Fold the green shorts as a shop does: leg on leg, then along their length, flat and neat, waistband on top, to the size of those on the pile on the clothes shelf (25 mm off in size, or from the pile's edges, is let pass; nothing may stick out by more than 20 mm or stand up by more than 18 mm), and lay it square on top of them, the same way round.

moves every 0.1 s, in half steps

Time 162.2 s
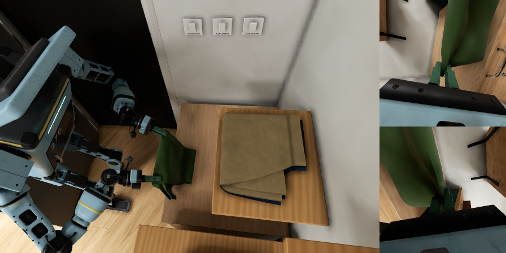C559 R440750332595530503530405495009e348730264 L443751388585543469457590507012e369734477

hold
hold
hold
hold
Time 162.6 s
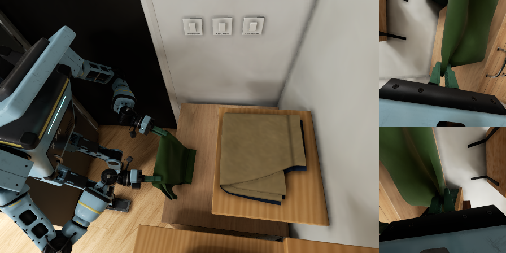C559 R440750332595530503530405495009e348730264 L443751388585543469457590507012e369734477

hold
hold
hold
hold
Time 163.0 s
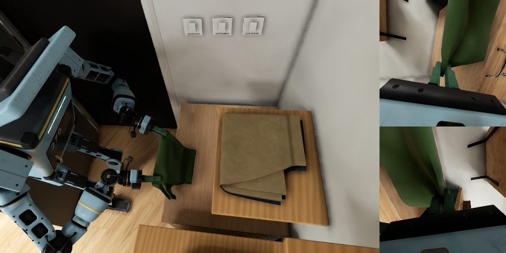C559 R440750332595530503530405495009e348730264 L443751388585543469457590507012e369734477

hold
hold
hold
hold
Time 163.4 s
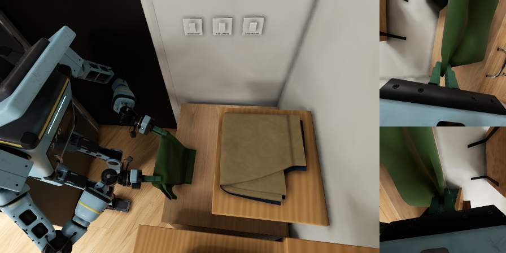C559 R440750332595530503530405495009e348730264 L443750388585543469457590507012e370734477

hold
hold
R504480500501500502500 L504480500499498498500
R510462498 L510460498499498494500
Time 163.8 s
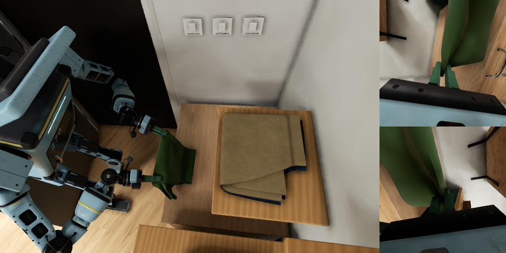C559 R440749332595531503531405495009e349730264 L444749388585543469457590506012e370734477

R514454496499498503500 L514450498499498492500
R514456496 L516452497499498494500
R514452496501498502500 L516450497499498494500
R514452496501498502500 L518450497499498492500
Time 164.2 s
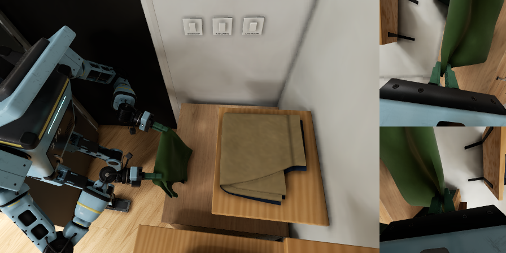C559 R443739332594533504533406495009e353726262 L447738387588538470462592505012e374733475

R515450496 L519448498499498492500
R516450497 L521446498499498492500
R520448496e531476496 L521446498499498492500
R524444496500500496500 L523446497499500492500
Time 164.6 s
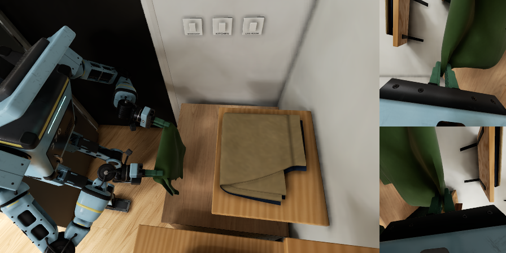C559 R447728331594533505533406496009e359722262 L452727387590533471467594504012e379731473

R526442495499500492500 L526444495499500492500
R527442497499500492500 L529444496499500494500
R531440496499500492500 L531442496499500492500e537476491
R533440495499500492500 L531440496499500492500e537474491
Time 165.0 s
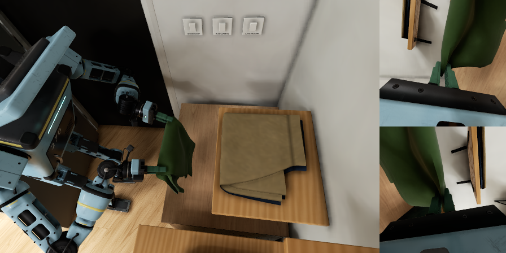C559 R452717330596529505529404496009e365718262 L457716386591528471471596503012e386727471

R533440495499500492500 L531440496499500492500
R533438495499500492500 L533438497499500492500
R532438493499500492500 L533440497499500492500
R530438494499500492500 L531438496501500491500
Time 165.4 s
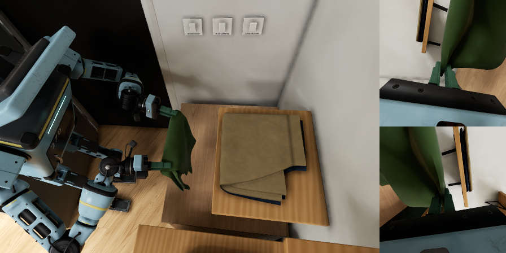C559 R460704329597523504523403497009e371713263 L464703385593523470477597502012e393722468

R530436494499500492500e527470502 L529438496501500491500
R529436496499500492500e527468502 L529436496499500492500
R525436498499500492500e525470502 L527436497499500492500
R524438496499500492500 L525438498499500492500
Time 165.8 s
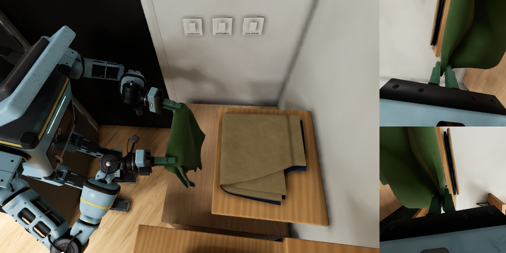C559 R466690328598518504518402498009e377706263 L471689384594517470483598502012e400716465

R524436494499500492500 L523438497499500492500
R524436494499500492500 L523436497499500492500
R522434495501500491500 L523434497499500492500
R523434497500500489500 L523434497499498492500
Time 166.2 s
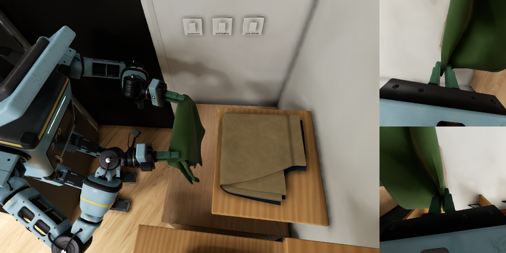C559 R472675327599511504511401498008e382701265 L477674383595511470489599501012e405709462

R521432498498500490500 L521434498499498492500
R520434496499500492500 L521434498499500492500
R520432496499500492500 L521434498499500492500
R520432496499500492500 L521434498499500492500
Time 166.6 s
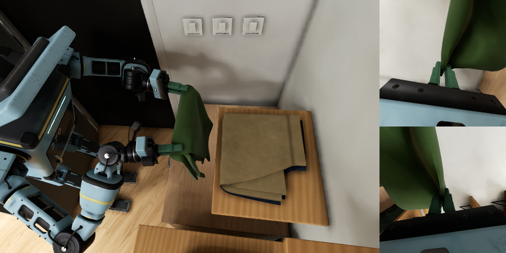C559 R477662326600506504506400499008e386694267 L481661382595506470494600501012e410702458

R520432496499500492500 L519434498499500492500
R518434497499500492500e518462506 L519434498499500492500
R516432497499500492500 L517432499499500492500
R515428496499500492500 L514428498501500491500
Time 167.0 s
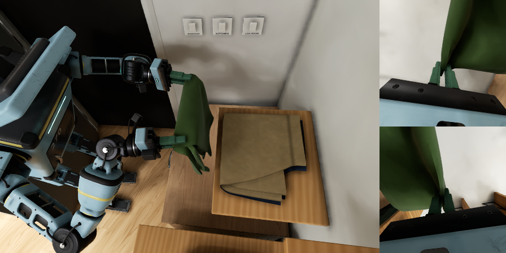C559 R482645326600500504500400500008e391686269 L486645382595500470500600499012e414694455

R514424496501500491500 L514426498501500491500
R514424496501500491500 L515426500499500492500
R514428498499500492500 L515428500499500492500
R514432496499500492500 L514432498499500492500
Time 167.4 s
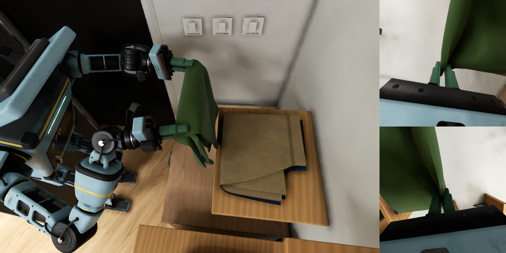C559 R485629325600494504494400501008e394677272 L490629381595494470506600499012e418684451

R516440497499500492500 L517440499499498492500
R520448496499500494500 L519448498
R524456494499500494500 L523458499498500496500
R528462494 L529464496499500494500
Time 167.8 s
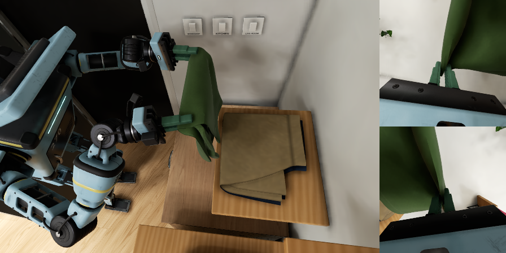C559 R490617325599490505490401501008e397671275 L494618381595490470510599498012e419677448

R534470494498502496500 L535470496
R541472493500502496500 L541474495498500496500
R544478492500500496500 L546478496498500496500
R544484492 L543484494
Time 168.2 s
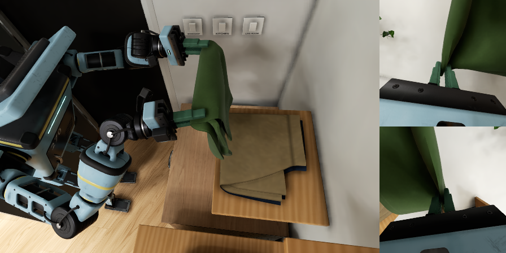C559 R498611323599488504487401502008e399666280 L503612379595487470513599498012e420671443

R527492493 L527492497
R507498497499500498500
hold
hold
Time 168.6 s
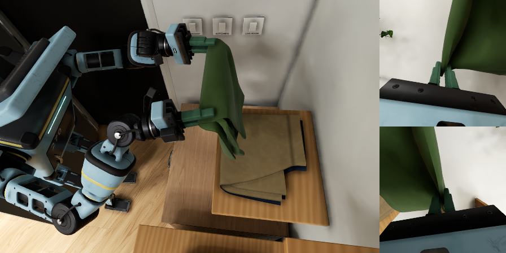C559 R502610323599487505487401502008e399664282 L506611379594487470513599498012e420669442

hold
hold
hold
hold
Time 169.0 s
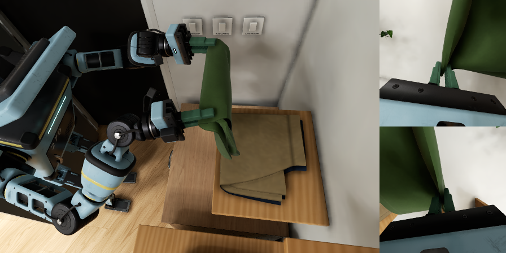C559 R502611323599487505487401502008e399664282 L507611379595487470513599498012e420669442

hold
hold
hold
hold
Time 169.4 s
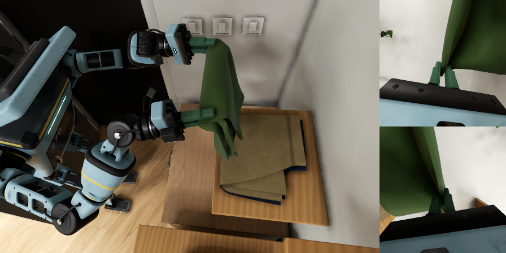C559 R502611323599487505487401502008e399664282 L507611379595487470513599498012e420669442

hold
hold
hold
hold
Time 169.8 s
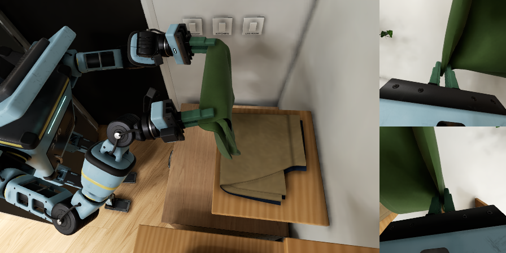C559 R502611323599487505487401502008e399664282 L506611379595487470513599498012e420669442

hold
hold
hold
hold
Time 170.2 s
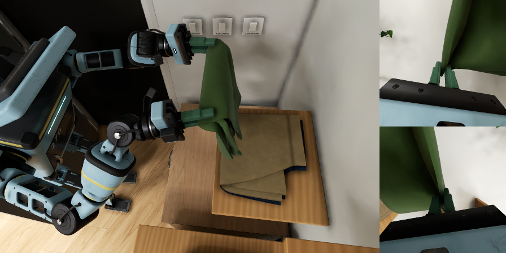C559 R502611323599487505487401502008e399664282 L507611379595487470513599498012e420669442

hold
hold
hold
hold
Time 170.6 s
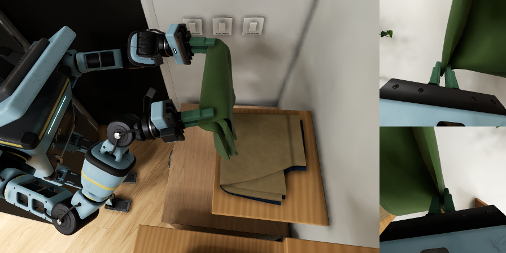C559 R502611323599487505487401502008e399664282 L507611379595487470513599498012e420669442

hold
hold
hold
hold
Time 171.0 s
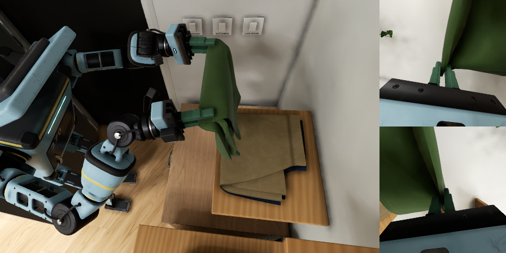C559 R502611323599487505487401502008e399664282 L507611379595487470513599498012e420669442

hold
hold
hold
hold
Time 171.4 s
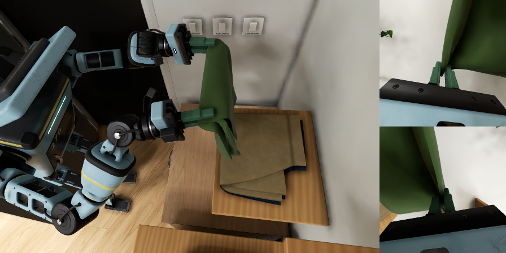C559 R502611323599487505487401502008e399664282 L507611379595487470513599498012e420669442

hold
hold
hold
hold
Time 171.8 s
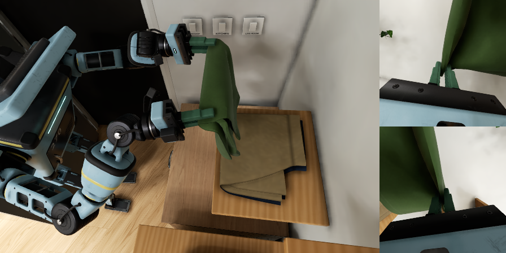C559 R502611323599487505487401502008e399664282 L507611379595487470513599498012e420669442

hold
hold
hold
hold
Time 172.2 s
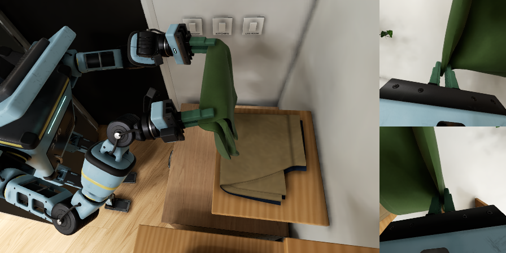C559 R502611323599487505487401502008e399664282 L507611379595487470513599498012e420669442

hold
hold
hold
hold
